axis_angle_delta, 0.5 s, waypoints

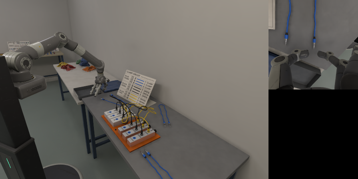R 685 -163 952, 0 0 -100, -99 17 0, 24, tips 0 -25 158, 30 125 157, 0 23 160, -30 125 157. Base. Camera -526 -967 1619, 86 32 -41, 36 -93 3

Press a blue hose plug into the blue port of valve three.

position: 0.3 -0.2 -1.7; rotation: 0.00 0.01 -1.00 0.5; gripper: 2.4; thumb: 0.0 0.0 0.0; index: 0.0 0.0 0.0; middle: 0.0 0.0 0.0; ring: 0.0 0.0 0.0
base: 0.0 0.0 0.0
